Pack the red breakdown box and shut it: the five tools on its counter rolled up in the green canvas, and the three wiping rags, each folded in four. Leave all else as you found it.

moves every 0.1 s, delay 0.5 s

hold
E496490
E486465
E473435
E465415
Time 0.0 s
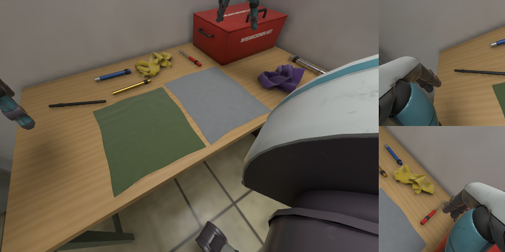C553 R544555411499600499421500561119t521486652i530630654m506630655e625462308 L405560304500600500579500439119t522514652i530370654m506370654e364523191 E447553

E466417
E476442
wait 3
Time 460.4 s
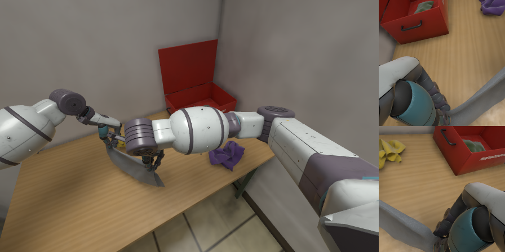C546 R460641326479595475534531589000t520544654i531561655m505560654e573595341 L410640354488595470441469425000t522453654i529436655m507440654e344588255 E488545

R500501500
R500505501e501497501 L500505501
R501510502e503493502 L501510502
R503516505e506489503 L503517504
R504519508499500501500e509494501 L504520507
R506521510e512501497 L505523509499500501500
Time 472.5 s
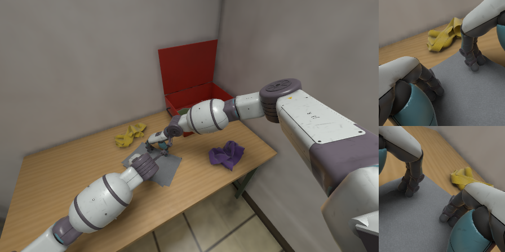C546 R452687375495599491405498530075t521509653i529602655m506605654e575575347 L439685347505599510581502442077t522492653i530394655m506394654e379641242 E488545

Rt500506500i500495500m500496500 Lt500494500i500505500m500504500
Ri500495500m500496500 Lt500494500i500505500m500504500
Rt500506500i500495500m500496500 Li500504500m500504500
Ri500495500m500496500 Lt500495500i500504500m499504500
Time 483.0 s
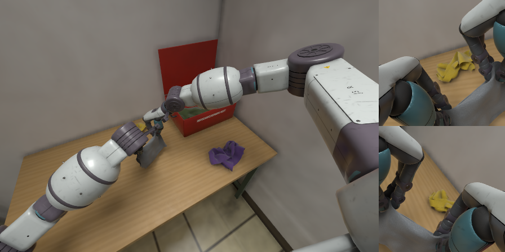C546 R455645376495599491408499539000t518546652i529563655m507567653e585550347 L439644350507599509575501434000t522455653i532437655m506437652e374631255 E488545

R529470511500509500500 L522470517500509500500e512487530
R530472511500509499500 L523472518500509500500e512486530
R532474511500509499500 L525474518500509500500e514486529
R532477511500509500500 L524477518500509499500e515488527
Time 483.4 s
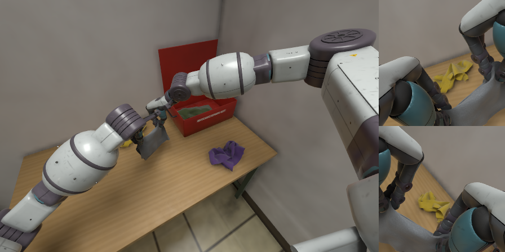C546 R462631378494599491413500549000t517546652i529563655m507567653e593541345 L443630354508599508568500426000t522455653i532437655m506437652e375626265 E488545

R528480510500508500500 L521480516500508499500
R521486507500506500500 L516486512500506500500
R511492504 L509492507
hold
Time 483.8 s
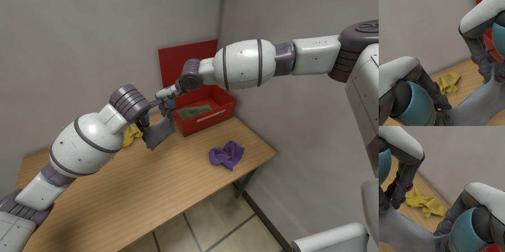C546 R474619383494599491420500560000t517546652i529563655m507567653e604535340 L452618361508599507558501418000t522454653i532437655m506437652e380621277 E488545

L499501500500501499500
hold
hold
hold
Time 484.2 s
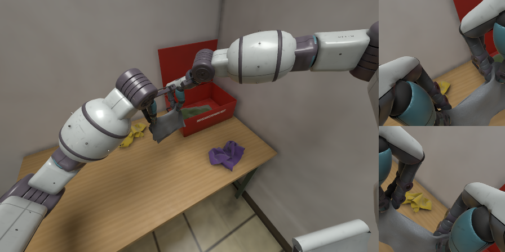C546 R484612386492599492426499567000t517546652i529563655m507567653e613532334 L460611367509599506550500413000t522454653i532437655m506437652e385617286 E488545

hold
R501500501
R501500501
hold
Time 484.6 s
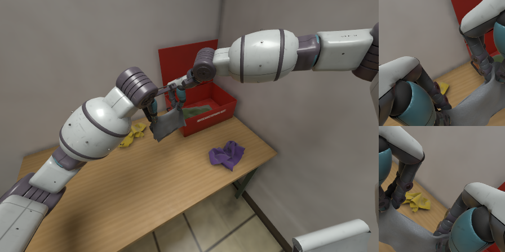C546 R484611386492599492426500567000t517546652i529563655m507567653e614532334 L461611367510599506549500413000t522454653i532437655m506437652e386617287 E488545

hold
hold
hold
hold
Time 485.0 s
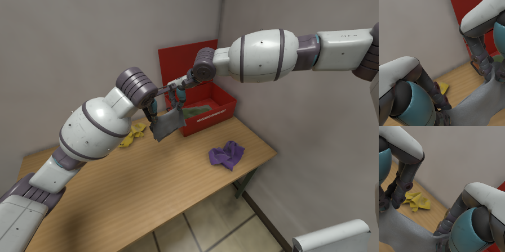C546 R484611386493599492426500567000t517546652i529563655m507567653e614532334 L460611367510599506549500413000t522454653i532437655m506437652e386617287 E488545

hold
hold
hold
hold
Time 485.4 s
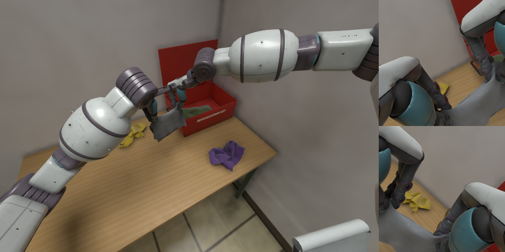C546 R485611386492599492426500567000t517546652i529563655m507567653e614532334 L460611367510599506549500413000t522454653i532437655m506437652e386617287 E488545

B503501500
B513503498
B529506495
B544509492
B552511491
B552511491
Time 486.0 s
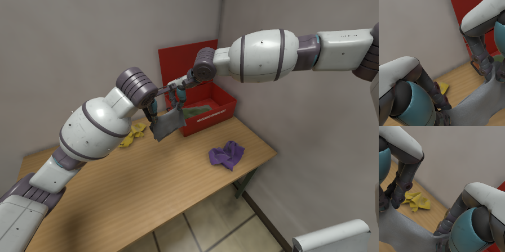C546 R485611386493599492426500567000t517546652i529563655m507567653e614532334 L460611367510599506549500413000t522454653i532437655m506437652e386617287 E488545

B542509493
R502496496500500500500 B526505496
hold
hold
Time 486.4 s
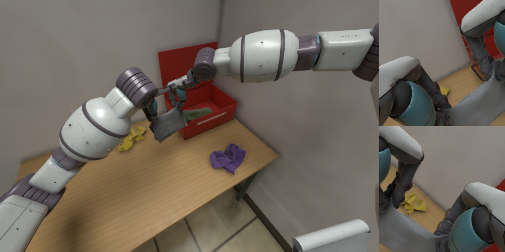C545 R484610387492599493426499567000t517546652i529563655m507567653e613532336 L460610368510599507549501413000t522454653i532437655m506437652e385617290 E488545

hold
hold
hold
hold
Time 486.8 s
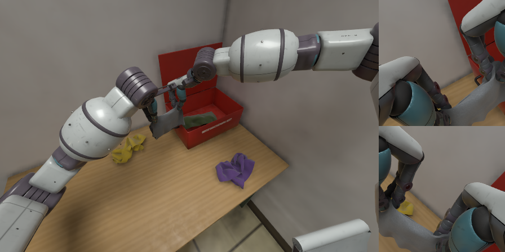C546 R485612385493599491426501567000t517546652i529563655m507567653e615531331 L461612366510599505549499413000t522454653i532437655m506437652e387616284 E488545

hold
hold
hold
hold
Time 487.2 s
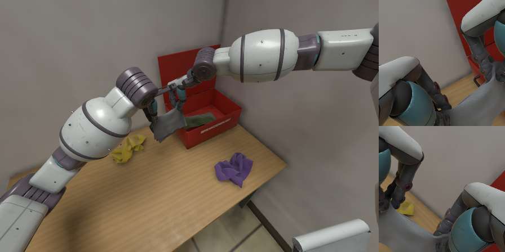C545 R485611387492599493426499567000t517546652i529563655m507567653e613532335 L460610367510599506549500413000t522454653i532437655m506437652e386617288 E488545

hold
hold
hold
hold
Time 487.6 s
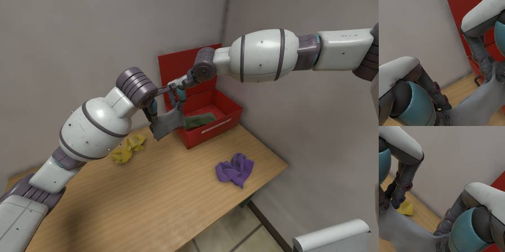C546 R485611386493599492426500567000t517546652i529563655m507567653e614532333 L460611367510599505549500413000t522454653i532437655m506437652e386617287 E488545

R500498499
hold
hold
hold
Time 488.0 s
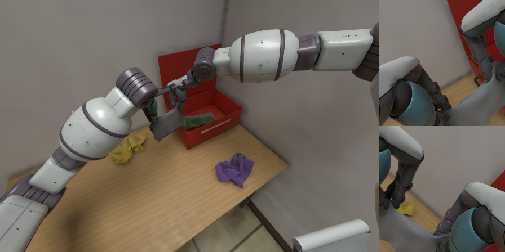C546 R485612386493599492426500567000t517546652i529563655m507567653e614532334 L461611367510599505549500413000t522454653i532437655m506437652e386617287 E488545

hold
L500499500
hold
R503500502 L502500502
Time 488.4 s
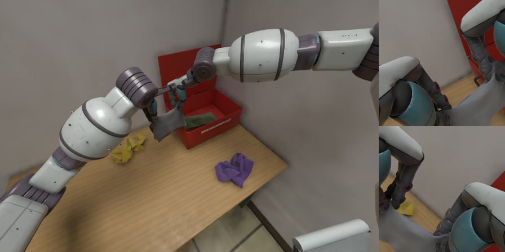C546 R485611386493599492426500567000t517546652i529563655m507567653e614532334 L460611367510599506549500413000t522454653i532437655m506437652e386617287 E488545

R509500506500501500500 L507500507500501500500
R516500511499502500500 L514500513499502500500
R524500517499504499500 L521499519499503500500
R528501520499504499500 L525500523499504499500
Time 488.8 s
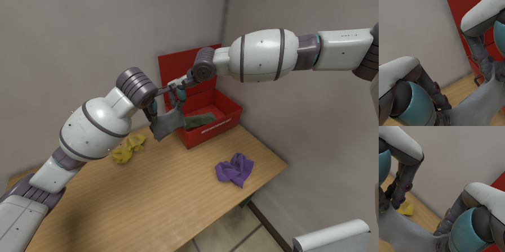C546 R485611386493599492426500567000t517546652i529563655m507567653e614532334 L460611367510599506549500413000t522454653i532437655m506437652e386617287 E488545

R530501521499504499500e512500492 L527500524499504499500
R530500521498504499500e511499492 L527500524499504499500
R530499521498504499500e511500492 L527499524499504499500
R529500521498504499500e510502493 L527500523499504499500
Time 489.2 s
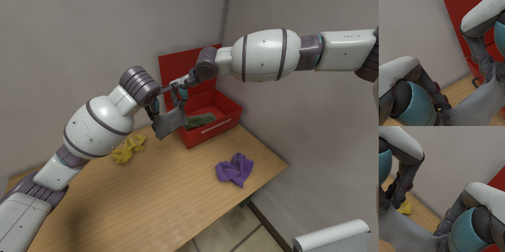C546 R488611388493599492427500568000t517546652i529563655m507567653e616532333 L463610370510599505548500412000t522454653i532437655m506437652e389616289 E488545

R530501520498504498500e509502494 L527500523499504499500
R530500520498504498500e509502494 L527500523499504499500
R529499520499503499500e508501495 L527500523499503499500e515484518
R528502518498503499500 L526501521498503498500e507475519
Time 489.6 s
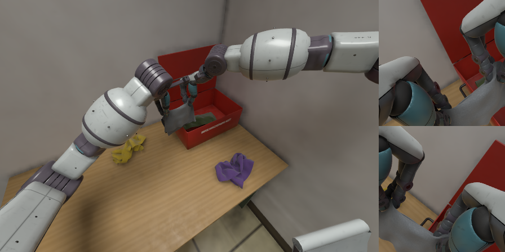C546 R499611396493599490431502572000t517546652i529563655m507567653e620533330 L474610379511599502543497410000t522454653i532437655m506437652e398614297 E488545

R527502517498503498500 L523501519e503471518
R525504516498502498500 L521504518499502498500e503474516
R523507515498502498500 L521507517499502498500e505477514
R523510514498502499500 L520509517498502498500e507481512
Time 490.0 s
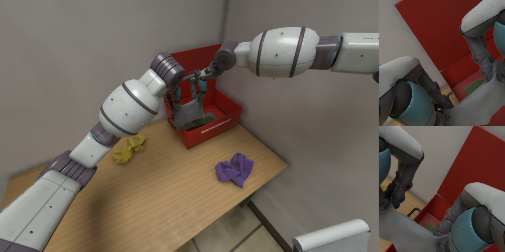C546 R511611404494599488435506576000t517546652i529563655m507567653e624534327 L485610388513599499538494408000t522454653i532437655m506437652e407611304 E488545

R523510514498502499500 L520510516498502498500e513489510
R520515512498502498500 L518515514498502498500e515499506
R515521510498501498500 L513523509498502498500e512507501
R508525506498501498500 L507526506498501498500e507510497
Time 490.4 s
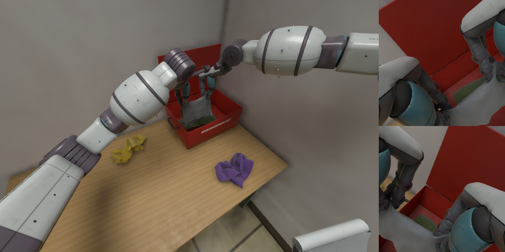C546 R522612411496599485438509578000t517546652i529563655m507567653e626534326 L495611396514599496535491407000t522454653i532437655m506437652e410601312 E488545

R503529503498500499500 L501530503498500498500e503513494
R501531501498500499500 L499532501498500499500e500515493
R501531500499500499500 L499532500499500499500e499515493
R502531500499500499500 L500532499499500499500
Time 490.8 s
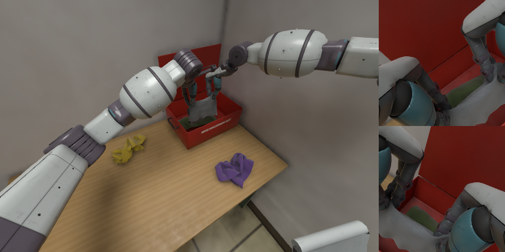C546 R530617416497598482440513579000t517546652i529563655m507567653e627537325 L503616402516598492532487406000t522454653i532437655m506437652e415596316 E488545

R502531499499500499500 L499532499
R501531499 L499533498
R501531499 L499533498499500500500
R501529500 L499530498
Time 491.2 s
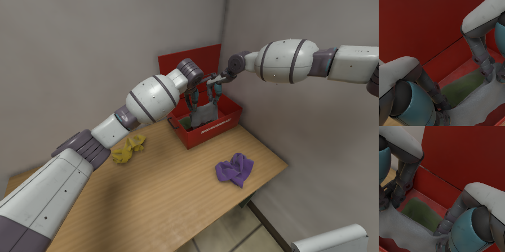C546 R533628417498598479441516579000t517546652i529563655m507567653e625541328 L506627403518598489531484406000t522454653i532437655m506437652e418600314 E488545

R501525499500500499500e495508503 L499525499
R501517499e495504503 L499518499
R500508500500500500500e497501501 L498510499
hold
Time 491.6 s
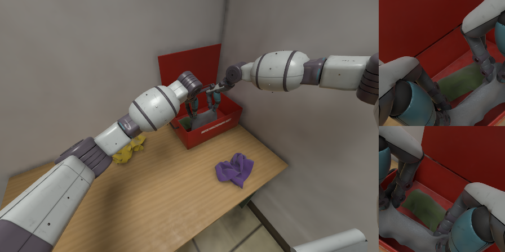C546 R533640417499597477441518579000t517546652i529563655m507567653e623546329 L506639403518597488531482406000t522454653i532437655m506437652e418606311 E488545

hold
R501499500
hold
L499500500
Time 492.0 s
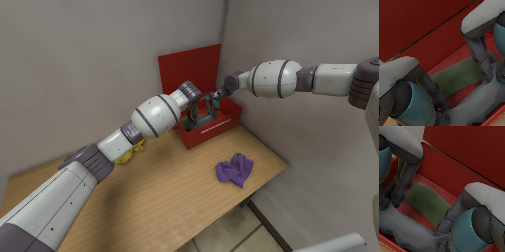C546 R533650417500597477442519579000t517546652i529563655m507567653e621550330 L506649403519597487531481407000t522454653i532437655m506437652e419610309 E488545

hold
hold
hold
hold
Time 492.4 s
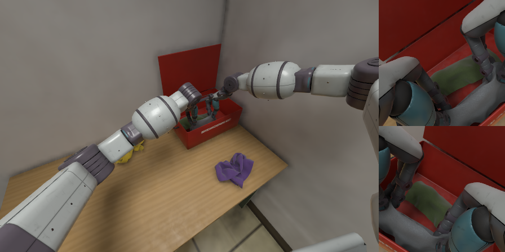C546 R533651417500597477442519579000t517546652i529563655m507567653e620551331 L506650403519597487531481407000t522454653i532437655m506437652e419611309 E488545

R500503502 L498504500499500499500
R499507503499500499500 L498509501
R498512504498500499500 L497514503498500499500
R497514506497500499500 L495516506498500499500
R497516509497500498500 L493516509497500499500e501500502
R495515512498500498500 L493516511497500499500e501499502
R493513514498500498500 L491514513497500499500
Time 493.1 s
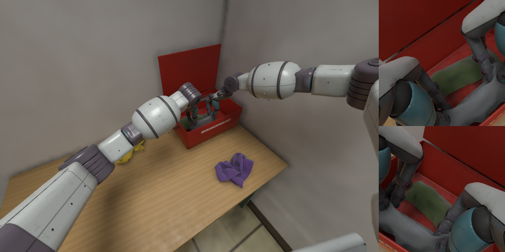C546 R533652417500597477442519579000t517546652i529563655m507567653e620551331 L506650403519597487530481407000t522454653i532437655m506437652e419611309 E488545

R492511515498500499500 L490512514498500499500
R492511516498500499500 L490511515498499499500
R492512516498500499500 L489513515498499499500
R493512515498500498500e475509511 L489513515498500499500
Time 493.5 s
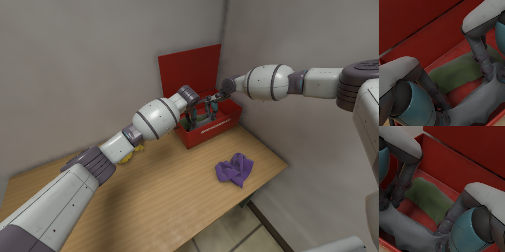C546 R532657419501596473442523578000t517546652i529563655m507567653e616554334 L505656405521596483530478407000t522454653i532437655m506437652e420612308 E488545

R492512515498500498500e475508511 L489513515498500499500
R492512516e474510510 L490512514498500498500
R493514515498500498500t507527489e474513509 L490514514
R493512515e474513508 L490513514499500499500
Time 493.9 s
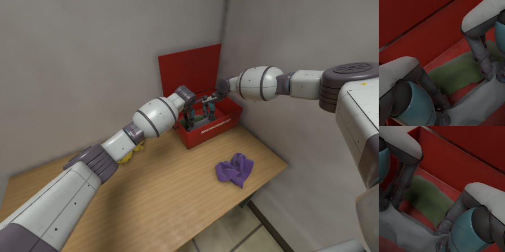C546 R529662424503595470442526577000t517546652i529563655m507567653e608559338 L503661410522595480530474408000t522454653i532437655m506437652e422611310 E488545

R493512515498500498500e473513507 L490513514498500499500
R494512513e473513506 L490513513498500499500
R494510513498500499500e472513506 L491512512498500499500
R495510513498500498500 L491510512498499499500
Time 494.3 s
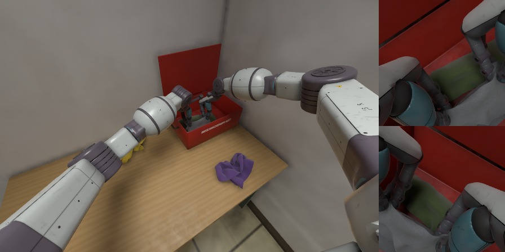C546 R526667430504594467443530576000t517546652i529563655m507567653e598563342 L499666416524594476529470409000t522454653i532437655m506437652e425610311 E488545

R495511513498500498500 L492511511
R496509511 L492510510498500500500
R497506509499500499500 L493507508
R499505505
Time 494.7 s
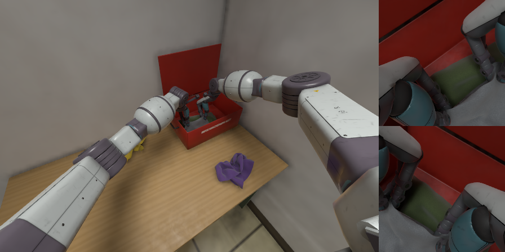C546 R523672435506593464443533576000t517546652i529563655m507567653e587568345 L496671421526593474528467410000t522454653i532437655m506437652e429608313 E488545

L497504501500500500500
hold
hold
hold
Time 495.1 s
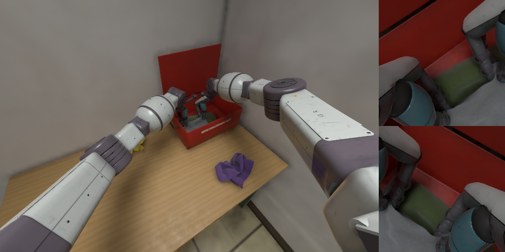C546 R521676440507592461444536575000t517546652i529563655m507565652e575574347 L494675426527592471528464411000t522454653i532437655m506437652e435606315 E488545

hold
hold
hold
hold
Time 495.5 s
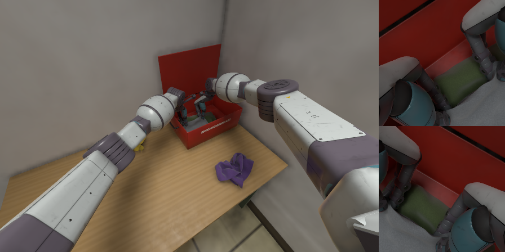C546 R520676442508592461444537575000t517546652i529563655m507565651e572575348 L494676427528591470528463411000t522454653i532437655m506437652e436605316 E488545

hold
hold
hold
hold
